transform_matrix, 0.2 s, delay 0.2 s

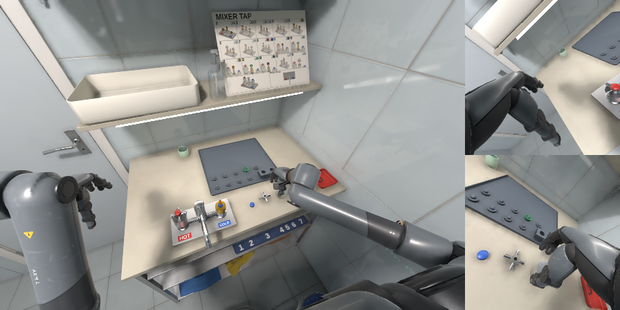R 509 -327 80, 2 1 -100, 99 -11 2, 56, tips 16 10 124, 27 82 125, 6 83 124, -13 40 67. L 467 266 272, 0 0 -100, -100 0 0, 96, tips 17 13 122, 29 -106 123, 6 -107 125, -18 -107 121. Base. Camera 130 -22 681, 71 -19 -68, -26 -96 0
right matrix: 0.110 0.994 0.017 0.509 0.994 -0.111 0.015 -0.327 0.017 0.015 -1.000 0.080; gripper: 0.056; thumb: 0.016 0.010 0.124; index: 0.027 0.082 0.125; middle: 0.006 0.083 0.124; ring: -0.013 0.040 0.067
left matrix: 0.000 -1.000 -0.002 0.467 -1.000 0.000 -0.003 0.266 0.003 0.002 -1.000 0.272; gripper: 0.096; thumb: 0.017 0.013 0.122; index: 0.029 -0.106 0.123; middle: 0.006 -0.107 0.125; ring: -0.018 -0.107 0.121
base: 0.000 0.000 0.000

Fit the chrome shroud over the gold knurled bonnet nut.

right matrix: 0.097 0.995 0.026 0.513 0.995 -0.097 0.012 -0.363 0.014 0.024 -1.000 0.065; thumb: 0.016 0.010 0.123; index: 0.027 0.083 0.125; middle: 0.006 0.084 0.124; ring: -0.013 0.040 0.066
left matrix: 0.000 -1.000 -0.002 0.468 -1.000 0.000 -0.002 0.267 0.002 0.002 -1.000 0.272
